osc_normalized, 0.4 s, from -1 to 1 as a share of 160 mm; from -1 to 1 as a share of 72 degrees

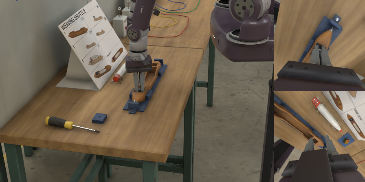R 426 -237 131, -1 0 -100, 67 -74 -1, 41. L 417 5 54, 0 0 -100, 99 16 0, 10. Base. Camera 329 1565 793, 6 -90 -43, -100 -5 -3

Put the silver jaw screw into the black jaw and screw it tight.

[0.000, 0.000, 0.000, 0.000, 0.000, 0.000, 0.13, -0.002, -0.001, 0.000, -0.001, 0.001, -0.713, 1.00, 0.000, 0.000, 0.000]
